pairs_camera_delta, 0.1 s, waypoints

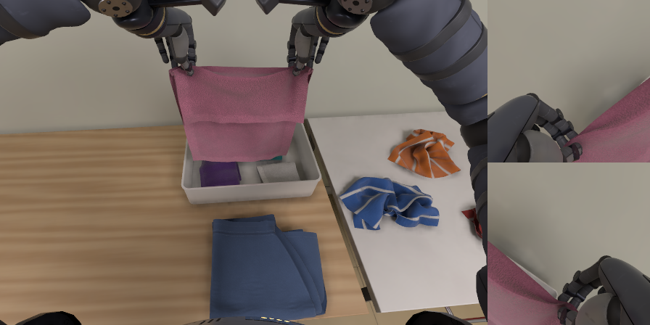R 106 -188 432, 1 47 88, -8 -88 47, 2, tips 16 43 122, 22 60 126, 4 60 126, -13 54 122, -27 56 109. L -111 -187 428, 0 46 89, -8 89 -46, 2, tips 19 -44 123, 20 -62 126, 4 -59 125, -13 -53 122, -28 -55 109. Base. Head 0 53. Camera 1485, 0 -61 -80

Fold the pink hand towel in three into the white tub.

R: position x=+1 y=+0 z=+0 rotation rx=+0.1 ry=-0.4 rz=-0.4 grip=-2 thumb thumb_x=+3 thumb_y=+24 thumb_z=-12 index index_x=-2 index_y=-18 index_z=-7 middle middle_x=+0 middle_y=-9 middle_z=-4 ring ring_x=+0 ring_y=+2 ring_z=-1 little little_x=+0 little_y=+0 little_z=+0 | L: position x=+1 y=+0 z=+0 rotation rx=-0.5 ry=-0.2 rz=+0.0 grip=-2 thumb thumb_x=+0 thumb_y=-23 thumb_z=-13 index index_x=-1 index_y=+20 index_z=-8 middle middle_x=+1 middle_y=+8 middle_z=-3 ring ring_x=+0 ring_y=+0 ring_z=+0 little little_x=+0 little_y=-1 little_z=+0 | base forward=+0 left=+0 turn_left=+3.8 | head pan=+0.0 tilt=+0.1
